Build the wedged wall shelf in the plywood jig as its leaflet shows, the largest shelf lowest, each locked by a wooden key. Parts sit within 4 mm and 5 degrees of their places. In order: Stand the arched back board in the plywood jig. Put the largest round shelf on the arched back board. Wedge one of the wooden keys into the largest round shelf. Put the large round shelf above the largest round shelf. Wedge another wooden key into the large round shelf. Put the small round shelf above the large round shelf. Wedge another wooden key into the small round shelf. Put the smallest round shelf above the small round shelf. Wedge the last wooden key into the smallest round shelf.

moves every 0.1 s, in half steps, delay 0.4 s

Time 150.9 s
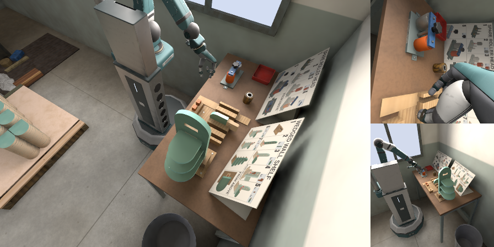C560 R523687425487587452598518505020t515522624i516571625m506543574e450574483

R475510443504534486500
R472512444504534486500
R472514444504534486500
R474520445504532486500
R477538451502526489500
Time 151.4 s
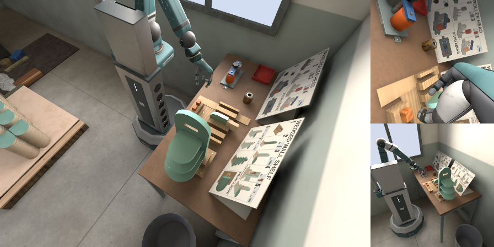C560 R517690412484592463596507475020t515522624i516571625m506543574e454574478

R480556458497516493500
R485554471495508497500
R491538485
R494518494
hold
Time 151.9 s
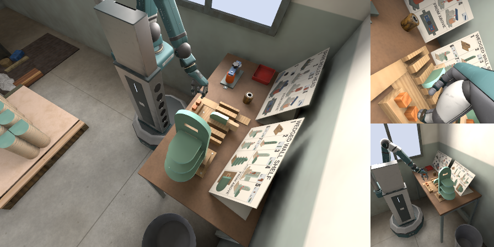C560 R512697401485594470588499453020t515522624i516571625m506543574e459576471

hold
R500500500
R500502500
R498510496
R495520492499500502500
R495528490
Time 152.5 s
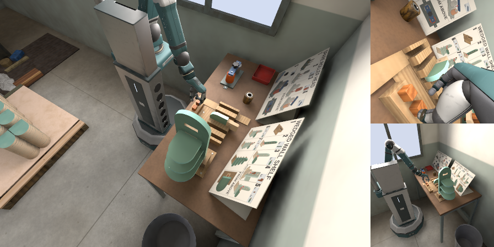C560 R511703397485594469587497451020t515522624i516571625m506543574e464579462

R496532488499502502500
R495532490
R494526491
R496514495
hold
